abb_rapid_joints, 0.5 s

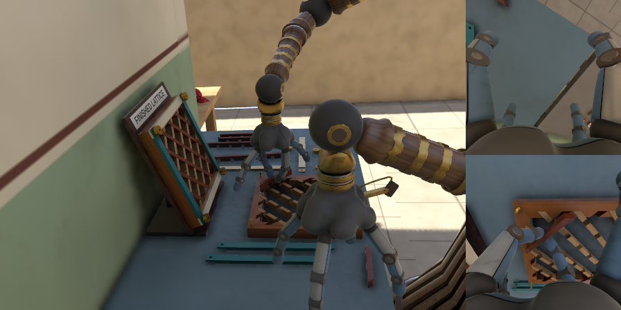R joints 23 70 -111 90 68 -69 -59, 624 -9 61, 1 1 -100, -69 73 0, 6, tips 0 -12 178, 140 0 161, 1 14 178, -140 0 160. L joints 96 35 -77 112 38 -115 -24, 479 562 169, 0 0 -100, -94 34 0, 195, tips 0 110 179, 110 0 179, 0 -110 179, -110 0 179. Torso joints 510. Base. Camera 527 1216 713, 16 -89 -42, -99 -14 -9
T_ROB_R: MoveAbsJ [23.2,70.2,-111.4,89.7,68.4,-69.2,-59.2], vmax, fine, tool0;
T_ROB_R: g_MoveTo 6.1;
T_ROB_R: Set_thumb [0.0,-11.8,177.7];
T_ROB_R: Set_index [140.2,0.0,160.6];
T_ROB_R: Set_middle [0.5,13.9,177.6];
T_ROB_R: Set_ring [-140.2,-0.1,160.5];
T_ROB_L: MoveAbsJ [96.1,35.2,-76.6,111.6,38.1,-115.2,-23.7], vmax, fine, tool0;
T_ROB_L: g_MoveTo 195.4;
T_ROB_L: Set_thumb [0.0,109.7,178.8];
T_ROB_L: Set_index [109.8,0.0,178.8];
T_ROB_L: Set_middle [0.0,-109.8,178.8];
T_ROB_L: Set_ring [-109.8,0.0,178.8];
Set_torso [509.6];
Set_base [0.0,0.0,0.0];

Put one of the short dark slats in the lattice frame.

T_ROB_R: MoveAbsJ [23.7,69.0,-112.0,89.3,66.8,-67.6,-59.0], vmax, fine, tool0;
T_ROB_R: g_MoveTo 0.0;
T_ROB_R: Set_thumb [0.0,0.8,170.1];
T_ROB_R: Set_index [140.5,0.0,160.4];
T_ROB_R: Set_middle [0.3,-5.0,166.2];
T_ROB_R: Set_ring [-140.5,-0.1,160.3];
